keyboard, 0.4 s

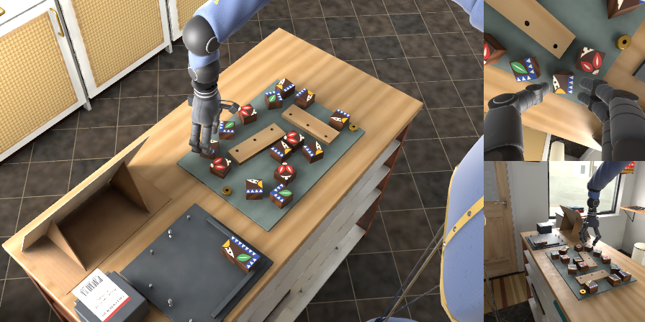R -82 1112 940, 0 100 0, -30 0 -95, 53, tips 0 -38 177, 15 37 178, -15 37 178. Base. Camera 1189, 1 79 61, 100 -1 0

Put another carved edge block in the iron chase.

> a3 f21 w4
